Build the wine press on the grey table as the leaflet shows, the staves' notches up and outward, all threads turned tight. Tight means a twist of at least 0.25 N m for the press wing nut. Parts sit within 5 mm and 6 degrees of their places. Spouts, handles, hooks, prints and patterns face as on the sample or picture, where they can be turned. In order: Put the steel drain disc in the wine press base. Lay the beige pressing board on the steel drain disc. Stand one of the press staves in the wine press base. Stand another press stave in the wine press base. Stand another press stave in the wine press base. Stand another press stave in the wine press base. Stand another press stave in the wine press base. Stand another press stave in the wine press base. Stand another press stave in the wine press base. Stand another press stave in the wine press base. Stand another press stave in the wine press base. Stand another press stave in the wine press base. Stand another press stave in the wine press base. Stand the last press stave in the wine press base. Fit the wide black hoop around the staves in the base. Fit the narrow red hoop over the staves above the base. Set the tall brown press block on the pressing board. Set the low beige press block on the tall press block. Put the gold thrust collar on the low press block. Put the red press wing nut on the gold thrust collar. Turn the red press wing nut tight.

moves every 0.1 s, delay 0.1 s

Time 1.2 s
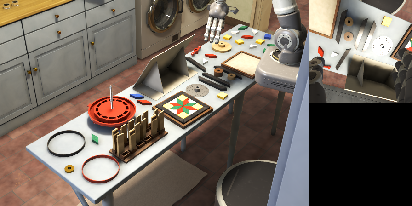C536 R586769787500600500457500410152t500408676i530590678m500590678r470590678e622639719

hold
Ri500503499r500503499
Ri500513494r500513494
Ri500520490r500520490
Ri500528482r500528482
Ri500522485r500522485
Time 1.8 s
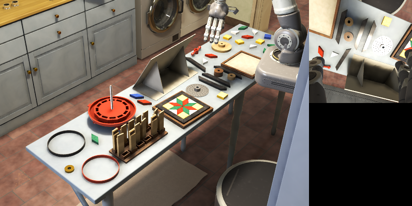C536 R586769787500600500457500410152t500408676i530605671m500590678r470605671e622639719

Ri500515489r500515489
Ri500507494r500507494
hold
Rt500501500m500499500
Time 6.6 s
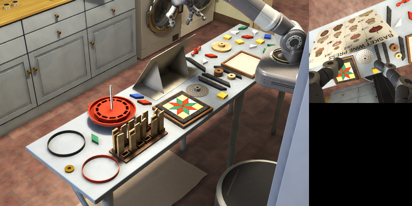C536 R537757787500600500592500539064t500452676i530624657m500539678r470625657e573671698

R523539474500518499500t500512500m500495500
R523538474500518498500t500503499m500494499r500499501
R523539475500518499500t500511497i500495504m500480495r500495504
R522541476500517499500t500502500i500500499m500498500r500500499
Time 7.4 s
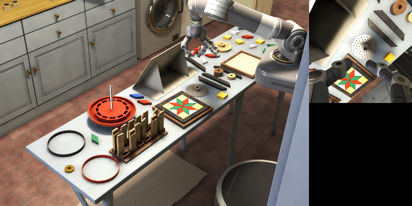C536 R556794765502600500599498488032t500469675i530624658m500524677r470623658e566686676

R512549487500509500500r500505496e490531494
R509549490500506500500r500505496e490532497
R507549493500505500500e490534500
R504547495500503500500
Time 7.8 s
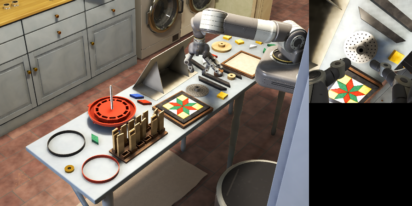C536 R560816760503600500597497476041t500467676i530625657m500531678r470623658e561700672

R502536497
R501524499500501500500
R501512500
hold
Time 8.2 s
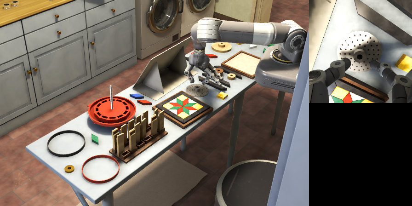C536 R561831759503600499596497473041t500467676i530625657m500531678r470625657e558711674

hold
hold
hold
R499509500
R499518500
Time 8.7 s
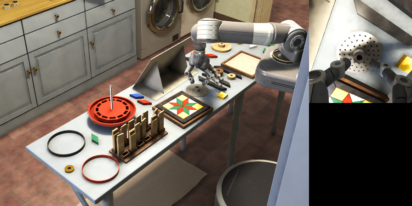C536 R561831759503600499596497473041t500467676i530625657m500531678r470625657e558712674

R499520500
R500517499
R501509499
hold
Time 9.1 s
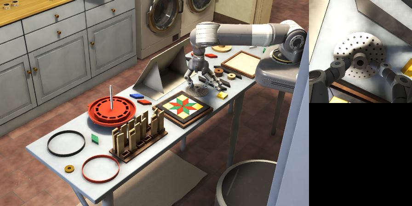C536 R561839759503600499596497473041t500467676i530625657m500531678r470625657e557717676

R500500500
hold
Rt500504500m500495500
Rt500505500
R500501500m500494500
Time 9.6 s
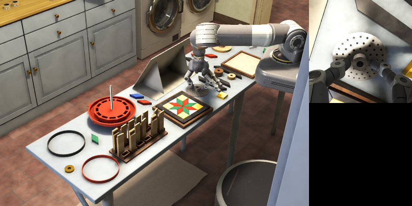C536 R561839759503600499596497473038t500468676i530625657m500529678r470625657e557718676

Rt500505500m500494500
R500501500t500499500m500494500
R500501500t500505498i500499501m500492497r500499501
Rt500511497i500495504m500483494r500495504
Rt500516495i500491507m500477491r500492506
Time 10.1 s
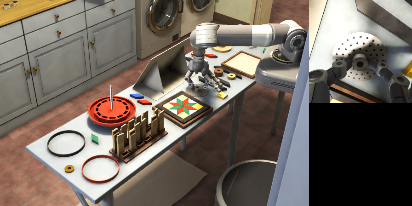C536 R561840759503600499596497473032t500470676i530624657m500525679r470625657e557718676

Ri500492507m500478491r500493506
Rt500516495i500492506m500477491r500492506
R500496500i500492506r500492506
R500491500t500511497i500492505m500484495r500492506e501496496
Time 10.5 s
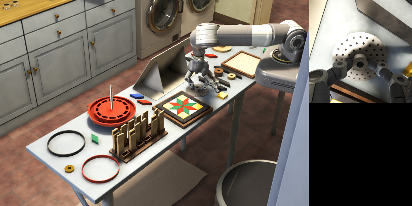C536 R561840759503600499596497473029t500472675i530616665m500524678r470617664e557718676

R500481501t500509497i500492505m500486495r500492505e502488494
R501471500t500508498i500492505m500488496r500492505e503481494
R501459500t500509497i500492505m500485495
R500451501t500511497m500483494r500493504
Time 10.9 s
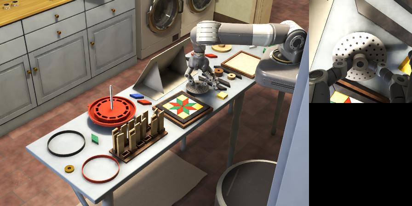C536 R561832759502600499596497473030t500472675i530606671m500525678r470606671e558713674

R500448500500500500500t500513496m500480493
R500447500t500514496m500478492
R500448500t500515495m500476491r500497501
R500448500e514470492
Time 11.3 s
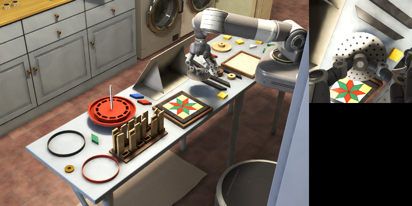C536 R561810759502600500596498473029t500472676i530600675m500524678r470600674e562697670

R500448500t500515495r500498501
R500448500r500497501
R500449501
R500453501
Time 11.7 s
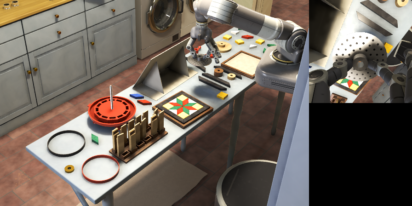C536 R561787759502600500596498473029t500472675i530600675m500524678r470597675e569683667

R499463500
R499475500
R500488501
hold
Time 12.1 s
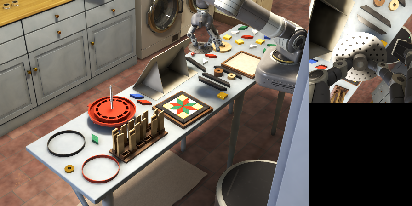C536 R561770759502600500596498473029t500472675i530600675m500524678r470595676e575674665

R500499500
hold
B500500501
B500500508
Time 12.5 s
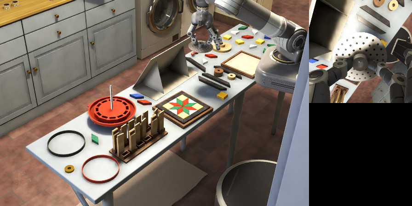C536 R561770759502600500596498473029t500472675i530600675m500524678r470595676e575674665

B500500521
B500500537
R499499498 B500500550
B500500560
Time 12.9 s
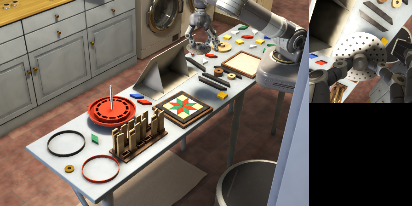C536 R555770750502600499598498481029t500472675i530600675m500524678r470595676e578674656

B500500567
R500499500500499500500 B500500571
B500500570
B500500566
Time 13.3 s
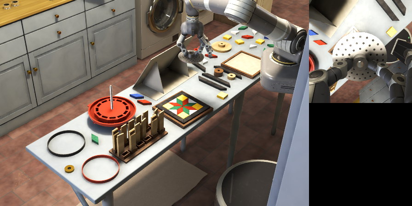C536 R545770729503600500600497499029t500472675i530600675m500524678r470595676e583674643

B500500559
B500500549
B500500536
R501500501 B500500522
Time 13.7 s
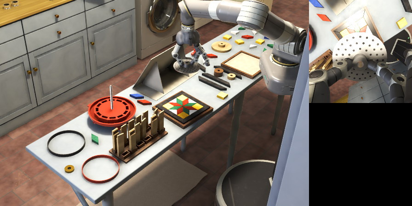C536 R539770706503600501598497518029t500472675i530600675m500524678r470595676e592674628

R501500502 B502500506
R500499502 B510500491
B523499476
R497501501500501500500 B537499463
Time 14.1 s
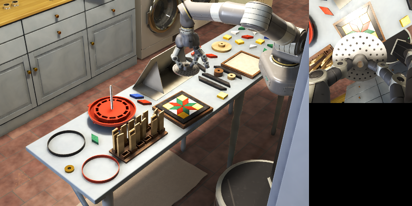C536 R537769702502600501598498521029t500472675i530600675m500524678r470595676e592674626

R497501502 B548498454
B555497447
B558497445
B557497448
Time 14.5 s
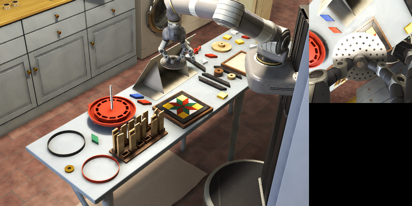C536 R521770721502600501600498506029t500472675i530600675m500524678r470595676e565674637

B551498452
B541498461
B529499472
B515499486
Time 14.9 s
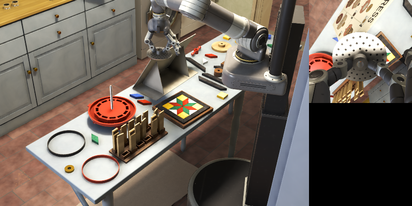C536 R505770743503600500600497491029t500472675i530600675m500524678r470595676e536674654

R501498497
hold
hold
R500500501
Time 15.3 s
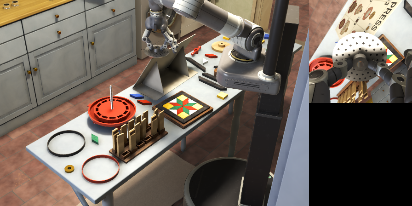C536 R503770746502600500599498489029t500472675i530600675m500524678r470595676e532674656

R500500501
hold
hold
hold
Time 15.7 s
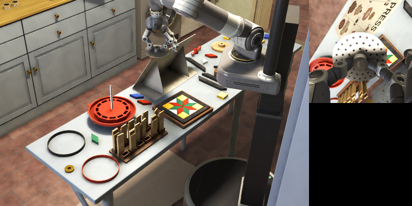C536 R503770746502600500599498489029t500472675i530600675m500524678r470595676e532674657

R498489498500497500500 B500500500
R495480495500493500500
R487484488500483500500
R479495481500473500500
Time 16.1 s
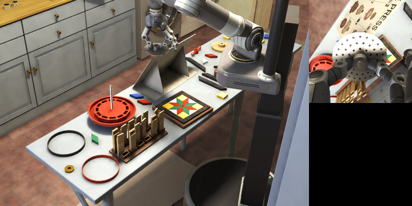C536 R502766745502600500600498494029t500472675i530600675m500524678r470595676e534671656

R475501478500468500500
R475502478500468500500
R476502478500468500500
R476503478500468500500
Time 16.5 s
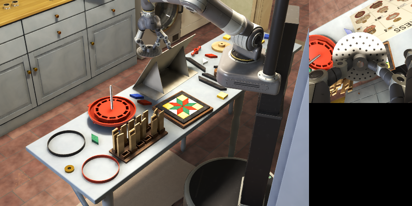C536 R492765737502600501592497538029t500472675i530600675m500524678r470595676e539666655

R476503477500468500500
R476503478499469500500
R476503478499469501500
R476503479500468501500
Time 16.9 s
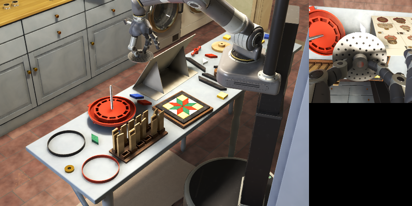C536 R481767726502600502563497578029t500472675i530600675m500524678r470595676e542663657

R476502478500468500500e499499503
R476503477500468500500
R475503478500468501500
R476502479500469501500
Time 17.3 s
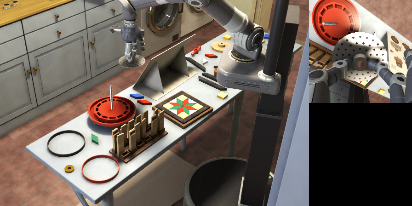C536 R470769717501600503517497598029t500472675i530600675m500524678r470595676e541662658

R476502478499469500500
R476503478499468500500
R476503478500468501500
R476503479500469501500
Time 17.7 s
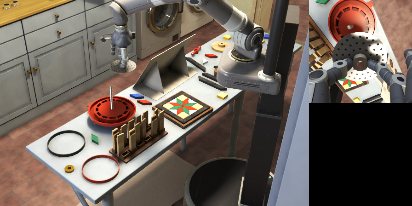C536 R459770707500600502469498595029t500472675i530600675m500524678r470595676e539662662

R476504478500469500500e490509504
R477508479500470500500e489511503
R482522484500476501500e487514503
R489535490499485501500e485517501
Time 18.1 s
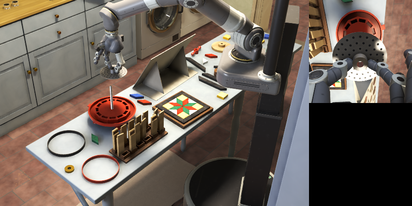C536 R448773697499600503428497569029t500472675i530600675m500524678r470595676e535666664

R495534496499493500500e488515500
R499524499
R501511500
R502503500500501501500
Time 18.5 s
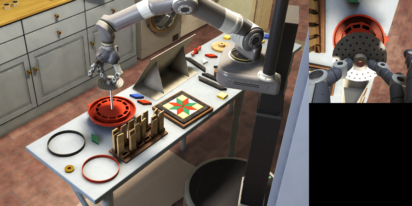C536 R445786694499600502418498558029t500472675i530600675m500524678r470595676e530673664

hold
hold
R500504501
R500511502
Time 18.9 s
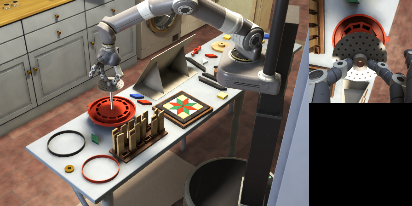C536 R445787694498600502419497558029t500472675i530600675m500524678r470595676e530673664

R500517501499500501500
R500520501
R501524501496500503500
R502528501491500506500
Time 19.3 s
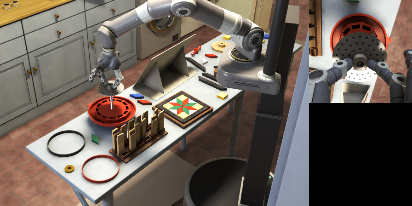C536 R445796694497600500419497558029t500472675i530600675m500524678r470595676e527676666

R502529503488500509500
R502529503486500511500
R502529502485500511500
R502528502485500511500e491504550
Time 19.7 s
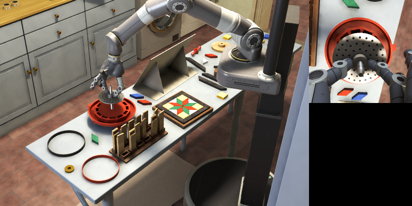C536 R446808695486598485419497558029t500472675i530600675m500524678r470595676e524675677

R501527502487500511500e492508547
R501527501489501509500
R501522501493501505500
R500515500
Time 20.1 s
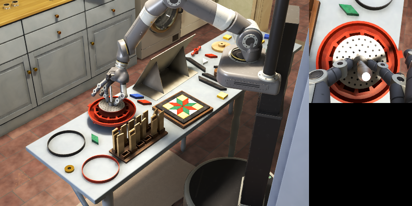C536 R446820696472590467419497559029t500472675i530600675m500524678r470595676e520679696

R500506499
hold
hold
hold
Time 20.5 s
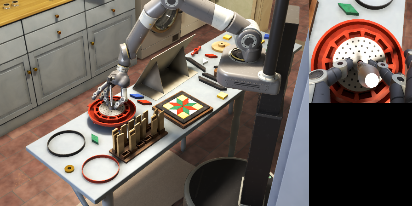C536 R446824695470589464420497559029t500472675i530600675m500524678r470595676e519681700

R500501500t500508498m500488496
Rt500499500m500499500
Rt500498500m500501500
R500499501t500497500m500502500
R501489501t500496500m500503500
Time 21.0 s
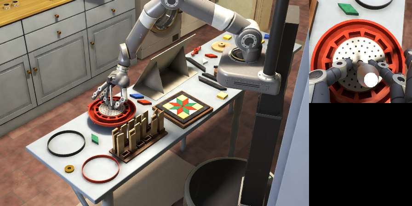C536 R446824695470589464420497560033t500470676i530600675m500526679r470595676e519681700

R501477505501501500500t500492500i500507496m500509499r500508496
R504470518501504500500t500490500i500514491m500511499r500519490
R508471533501507499500t500493500i500514491m500509500r500520488
R510479545500509499500i500513491r500516489
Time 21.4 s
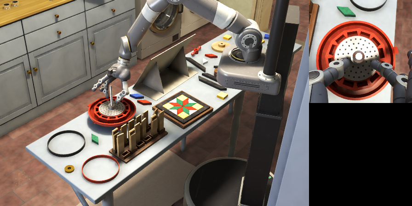C536 R447814701469589467422496563049t500463676i530608670m500535678r470608670e522675699

R511489550500510499500i500512490r500510492
R511496551501511499500i500510492r500509492
R512499552501511499500r500507494e503499514
R513501551501511499500i500504497
